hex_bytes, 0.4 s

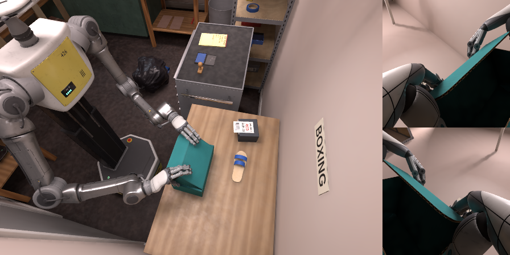R -93 904 286, 82 56 14, 49 -80 35, 104, tips 9 -10 133, 25 112 135, 6 113 135, -11 114 131. L -46 902 469, 64 56 -53, -25 80 55, 104, tips 9 10 133, 25 -112 135, 7 -113 136, -11 -113 132. Base. Camera 1083, -5 85 52, 100 6 0

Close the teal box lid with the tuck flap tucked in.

7DB8836C18B480A8852058208958068008008007FF75B7FF804751801800800800800800800000800800800800800800800800800800800800800800800
